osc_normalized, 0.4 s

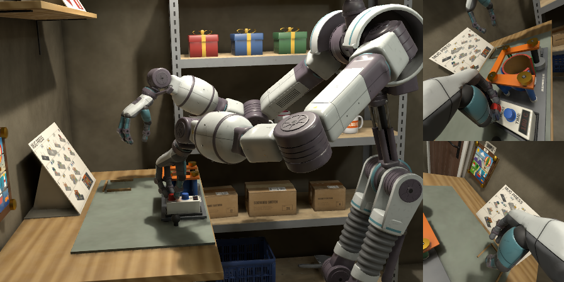R 800 -286 219, 0 0 -100, 90 43 0, 41, tips 21 27 153, 34 88 155, 9 88 155. L 672 35 99, 1 1 -100, -72 70 0, 16, tips 21 -37 153, 34 -72 155, 10 -75 155. Base. Camera 656 1652 623, -7 -97 -22, -100 8 -3

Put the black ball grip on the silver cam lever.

[-0.192, 0.550, 0.008, 0.003, -0.002, 0.027, 0.32, 0.000, 0.000, 0.000, 0.000, 0.000, 0.000, 0.000, 0.000, 0.000, 0.020, 0.020, 0.173, 0.001, 0.000, 0.014, 0.49, -0.001, 0.026, 0.000, 0.000, -0.066, 0.000, 0.000, -0.045, 0.001, 0.000, 0.000, 0.000]
